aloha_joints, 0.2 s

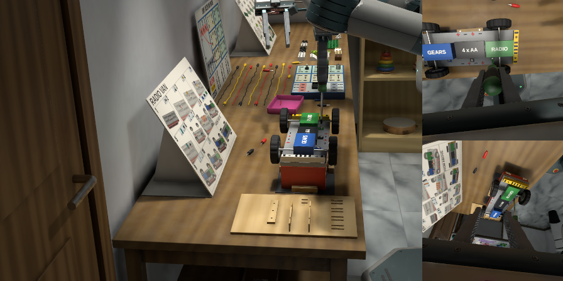R joints 96 59 -74 108 125 -76 -37, 544 -192 316, 0 66 -75, -100 0 0, 52. L joints 111 18 -87 118 111 -88 -85, 433 -1 256, 1 0 -100, -10 -100 0, 30. Torso joints 607. Base. Camera 718 1789 760, 3 -93 -36, -100 -1 -6
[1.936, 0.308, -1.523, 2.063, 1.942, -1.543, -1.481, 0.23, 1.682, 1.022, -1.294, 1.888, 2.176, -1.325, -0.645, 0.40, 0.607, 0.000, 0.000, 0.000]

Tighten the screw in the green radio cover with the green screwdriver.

[2.005, 0.310, -1.602, 2.060, 1.977, -1.466, -0.937, 0.15, 1.681, 1.022, -1.294, 1.888, 2.175, -1.324, -0.645, 0.40, 0.608, 0.000, 0.000, 0.000]
